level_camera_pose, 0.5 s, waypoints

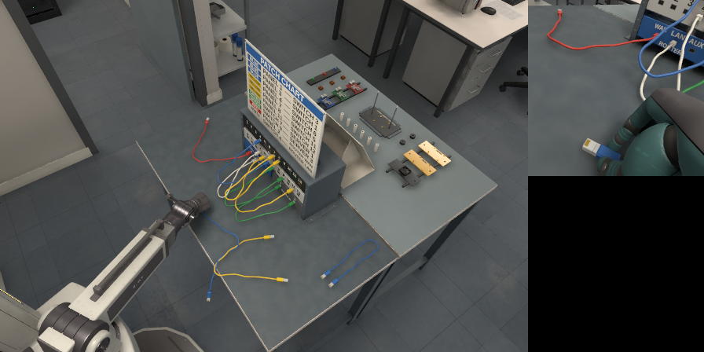R -292 1384 867, -29 93 24, 66 1 75, 0, tips 17 36 123, 16 59 122, 7 32 69, -8 28 64, -17 31 56. Base. Camera 1400, 0 80 59, 100 0 0
R427846467471593524566501575000t500500500i500500500m500500500r500500500l500500500 B500500500

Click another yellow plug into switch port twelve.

R427847466471593524566501575000t501516494i503484495r500500499l501500500
